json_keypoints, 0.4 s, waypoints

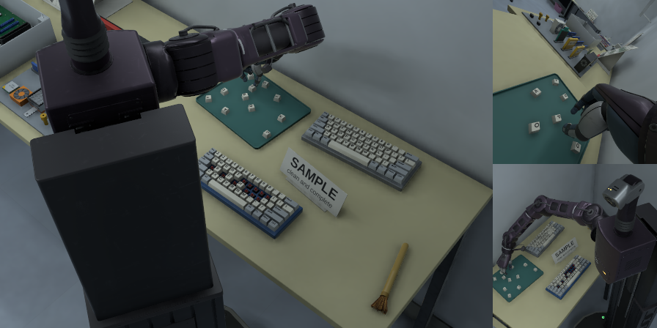R 462 -397 73, 0 0 -100, 77 64 0, 11, tips 13 23 104, 13 56 106, 5 37 62, -8 34 55, -18 33 50. Base. Camera -781 -10 1260, 62 -18 -76, -31 -95 -2
{"arm": {"points": [462.3, -397.4, 192.8, 449.8, -407.2, 72.8, 473.9, -387.3, 72.7], "thumb": [13.1, 22.5, 104.5], "index": [13.0, 56.1, 105.6], "middle": [5.1, 36.7, 62.4], "ring": [-8.2, 33.6, 55.4], "little": [-17.9, 33.1, 49.9]}, "base": [0.0, 0.0, 0.000]}

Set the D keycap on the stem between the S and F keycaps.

{"arm": {"points": [533.2, -423.3, 183.3, 516.9, -423.8, 63.4, 548.0, -423.5, 63.2], "thumb": [12.9, 22.7, 104.5], "index": [12.9, 56.0, 105.6], "middle": [5.0, 36.8, 62.6], "ring": [-8.3, 33.6, 55.4], "little": [-17.7, 33.1, 50.0]}, "base": [-0.1, 0.0, 0.000]}
